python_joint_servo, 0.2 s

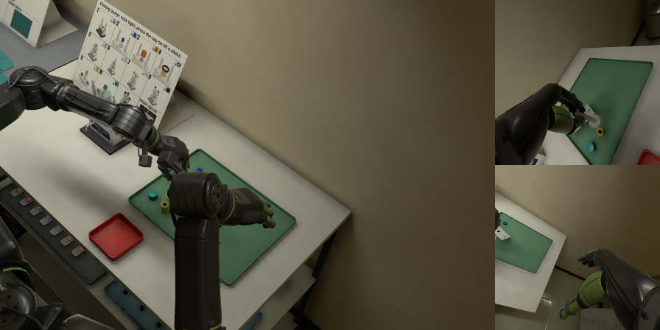R joints 103 64 -50 107 -95 110 -141, 418 -326 1227, 0 0 -100, 100 0 0, 96, tips 15 -12 123, 21 106 124, 4 106 125, -13 107 122, -28 104 102. L joints 84 27 -81 99 57 -73 52, 533 24 971, -1 1 -100, -92 38 1, 3, tips 15 -37 124, 24 -56 126, 6 -54 126, -10 -42 56, -22 -41 51. Torso joints 405. Base. Camera 9 -709 2017, 50 46 -74, 75 -65 11
right.servo_j([1.790, 1.114, -0.878, 1.873, -1.664, 1.913, -2.464])
right.gripper.move(0.096)
right.move_thumb(0.015, -0.012, 0.123)
right.move_index(0.021, 0.106, 0.124)
right.move_middle(0.004, 0.106, 0.125)
right.move_ring(-0.013, 0.107, 0.122)
right.move_little(-0.028, 0.104, 0.102)
left.servo_j([1.464, 0.477, -1.418, 1.734, 1.003, -1.272, 0.900])
left.gripper.move(0.003)
left.move_thumb(0.015, -0.037, 0.124)
left.move_index(0.024, -0.056, 0.126)
left.move_middle(0.006, -0.054, 0.126)
left.move_ring(-0.010, -0.042, 0.056)
left.move_little(-0.022, -0.041, 0.051)
torso.move(0.405)
base.move(0.000, 0.000, 0.000)

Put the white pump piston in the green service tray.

right.servo_j([1.790, 1.113, -0.878, 1.873, -1.663, 1.914, -2.462])
left.servo_j([1.408, 0.402, -1.465, 1.682, 0.937, -1.194, 0.897])
left.gripper.move(0.000)
left.move_thumb(0.016, -0.048, 0.121)
left.move_index(0.023, -0.050, 0.123)
left.move_middle(0.006, -0.049, 0.123)
left.move_little(-0.021, -0.040, 0.052)
